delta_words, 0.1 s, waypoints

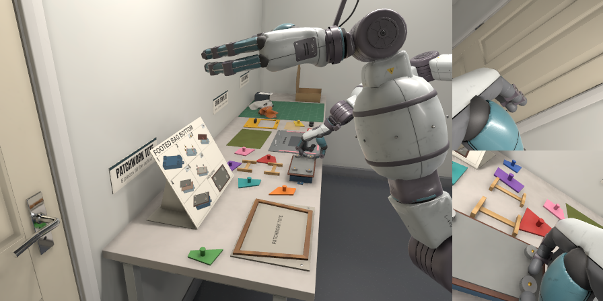R 386 587 1406, 1 100 1, -89 0 46, 15, tips 24 33 133, 26 83 136, 9 54 91. L 19 47 672, -73 9 68, 66 -19 73, 119, tips 21 14 152, 30 -130 154, 6 -130 154. Base. Camera 636, 0 36 93, 100 1 0

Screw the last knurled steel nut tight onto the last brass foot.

R left 2 near 1 tipnear 1 ccw 21t500501500i500500500m500501501 L left 1 down 1 tipaway 0t500500500i500500500m500500500 B500501500
